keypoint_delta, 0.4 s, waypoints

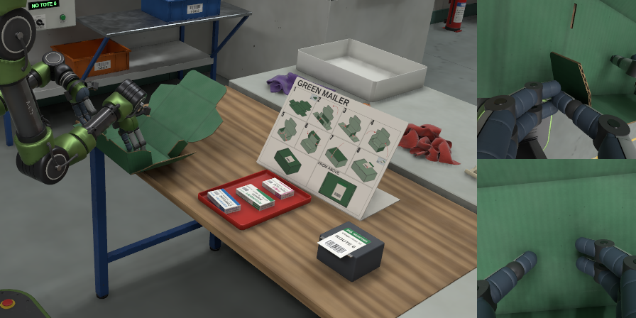R -267 946 1833, 19 97 13, 63 -2 -78, 40, tips 0 -29 146, 12 28 146, -12 28 147. L -416 916 1931, 44 86 -26, 60 -50 -63, 0, tips 0 4 144, 12 -5 146, -12 -4 146. Base. Camera 1748, 3 46 89, 100 -7 0

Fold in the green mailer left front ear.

R502511497494500508499502501t500500499i500500500m500503503 L537498461499501500499501500t500496498i500505498m500506497
